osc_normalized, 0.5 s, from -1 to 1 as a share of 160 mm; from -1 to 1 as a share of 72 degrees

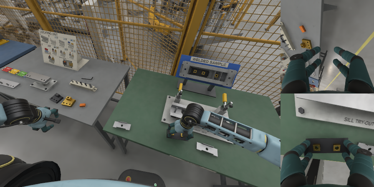R 373 -165 890, 0 0 -100, -2 -100 0, 82, tips 19 -50 132, 19 48 132, -19 49 132, -19 -49 132. L 302 501 990, 27 30 -92, -96 4 -27, 32, tips 19 24 131, 19 -24 131, -19 -24 131, -19 24 131. Base. Camera 128 13 1505, 62 10 -77, 15 -99 0

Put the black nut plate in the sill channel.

[0.523, -0.348, 0.278, 0.002, 0.000, -0.081, -1.00, -0.001, -0.019, -0.013, 0.000, 0.027, -0.012, 0.000, 0.027, -0.012, 0.000, -0.024, -0.013, 0.000, 0.000, 0.000, 0.000, 0.000, 0.000, 0.42, 0.000, 0.000, 0.000, 0.000, 0.000, 0.000, 0.000, 0.000, 0.000, 0.000, 0.000, 0.000, 0.000, 0.000, 0.000]
